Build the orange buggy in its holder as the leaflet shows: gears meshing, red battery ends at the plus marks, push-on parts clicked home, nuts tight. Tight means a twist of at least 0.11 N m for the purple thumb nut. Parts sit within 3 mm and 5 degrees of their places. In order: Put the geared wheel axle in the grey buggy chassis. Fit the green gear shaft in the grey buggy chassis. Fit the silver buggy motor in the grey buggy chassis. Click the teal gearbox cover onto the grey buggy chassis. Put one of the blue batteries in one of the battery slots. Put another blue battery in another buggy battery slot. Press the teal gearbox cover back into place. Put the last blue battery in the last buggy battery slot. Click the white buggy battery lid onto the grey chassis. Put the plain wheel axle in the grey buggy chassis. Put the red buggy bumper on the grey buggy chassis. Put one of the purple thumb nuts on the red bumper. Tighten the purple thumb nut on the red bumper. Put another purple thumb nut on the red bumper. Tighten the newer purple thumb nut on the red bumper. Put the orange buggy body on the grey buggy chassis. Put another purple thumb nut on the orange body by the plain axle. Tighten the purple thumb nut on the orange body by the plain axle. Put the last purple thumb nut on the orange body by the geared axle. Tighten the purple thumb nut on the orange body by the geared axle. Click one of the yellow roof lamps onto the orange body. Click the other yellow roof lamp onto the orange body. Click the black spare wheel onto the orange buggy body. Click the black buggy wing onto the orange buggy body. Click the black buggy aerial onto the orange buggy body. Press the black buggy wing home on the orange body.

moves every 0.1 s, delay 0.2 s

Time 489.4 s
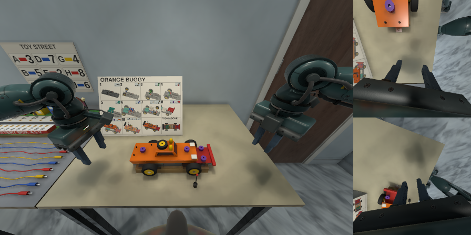C535 R564571310500600500551500414025e624530267 L435578309500600500476500403053e372534268 E500535

B497482500
B496480500
B496478500
B495477500
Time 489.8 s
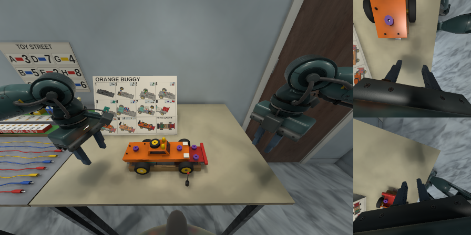C535 R564571310500600500551500414025e623530268 L435578309500600500476500403053e372534268 E500535

B495475500
B495474500
B495472500
B494471500
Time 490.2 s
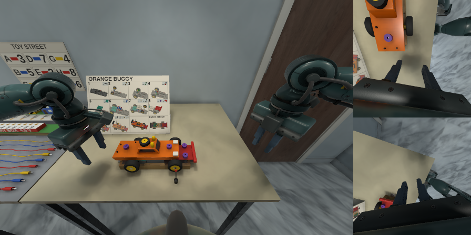C535 R564571310500600500551500414025e625530267 L434578309500600500476500403053e373534268 E500535

B494469500
B494468500
B494467499
B493466499
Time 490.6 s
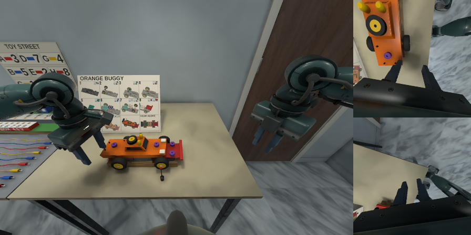C535 R564571310500600500551500414025e623530268 L434578309500600500476500403053e371534268 E500535

B493464500
B493463500
B493463500
B492462500
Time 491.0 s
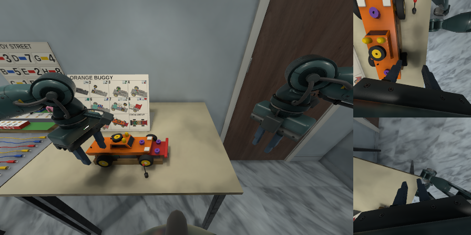C535 R564571310500600500551500414025e622530268 L434578309500600500476500403053e371534268 E500535

B492461500
B492460500
B493460500
B492460500
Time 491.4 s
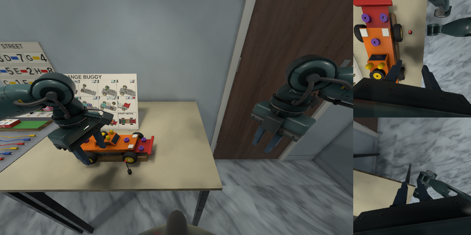C535 R564571310500600500551500414025e624530267 L434578309500600500476500403053e373534268 E500535

B492459500
B492459500
B492459500
B492459500
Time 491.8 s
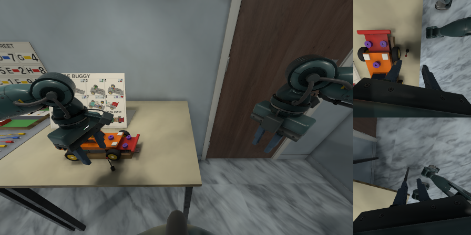C535 R564571310500600500551500414025e622530268 L434578309500600500476500403053e371534268 E500535

B492458500
B492458500
B492459500
B492460500
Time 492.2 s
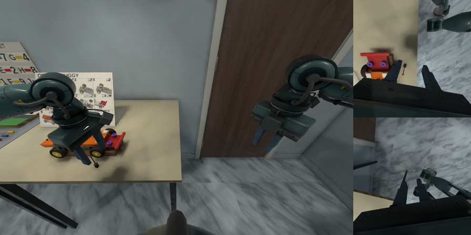C535 R564571310500600500551500414025e624530267 L434578309500600500476500403053e373534268 E500535

B492460499
B492460499
B493461500
B493461500
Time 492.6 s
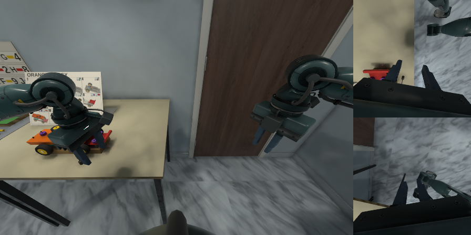C535 R564571310500600500551500414025e624530267 L434578309500600500476500403053e373534268 E500535

B493462500
B493463500
B493464500
B493465500
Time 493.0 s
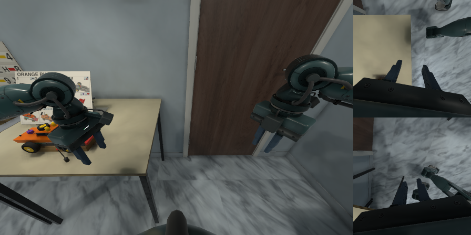C535 R564571310500600500551500414025e622530268 L434578309500600500476500403053e371534268 E500535

B493467500
B494468500
B494469500
B494470500
